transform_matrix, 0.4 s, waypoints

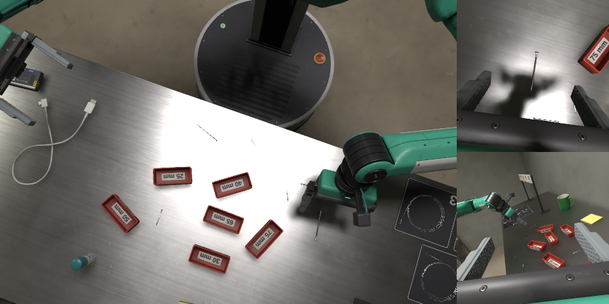R 542 -309 286, 25 97 -7, 95 -26 -16, 110. L 555 276 74, 48 5 -88, 10 -99 0, 110. Camera 640 61 968, -15 -5 -99, -34 94 1
right matrix: 0.175 0.953 0.248 0.542 0.026 -0.257 0.966 -0.309 0.984 -0.162 -0.070 0.286; gripper: 0.110
left matrix: 0.874 0.103 0.475 0.555 0.090 -0.995 0.050 0.276 0.478 -0.001 -0.878 0.074; gripper: 0.110

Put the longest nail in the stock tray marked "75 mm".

right matrix: 0.173 0.953 0.248 0.542 0.026 -0.257 0.966 -0.309 0.985 -0.161 -0.069 0.286
left matrix: 0.874 0.102 0.475 0.557 0.090 -0.995 0.050 0.276 0.478 -0.001 -0.878 0.069; gripper: 0.083
